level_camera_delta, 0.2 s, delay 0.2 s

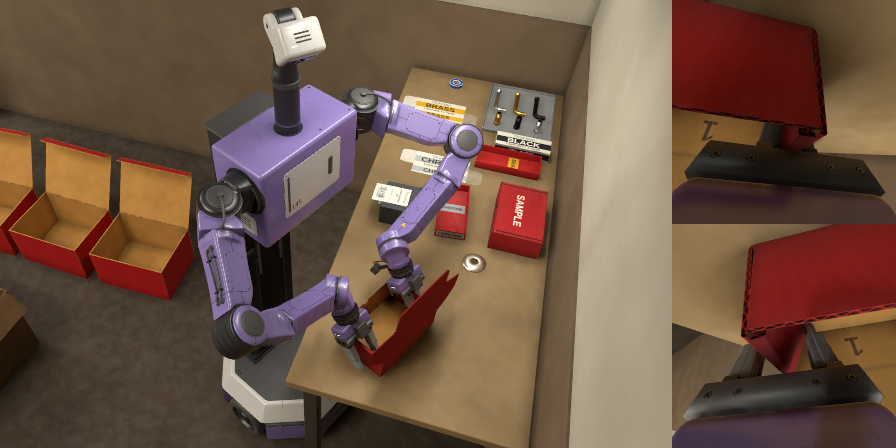R 107 1404 816, 39 85 -36, 68 0 74, 56. L 255 1417 976, 38 86 -34, 67 0 74, 13. Base. Camera 1440, 2 74 67, 100 -2 0

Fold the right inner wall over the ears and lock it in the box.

R498503497499500499499 L501508499497499496491 B500500500
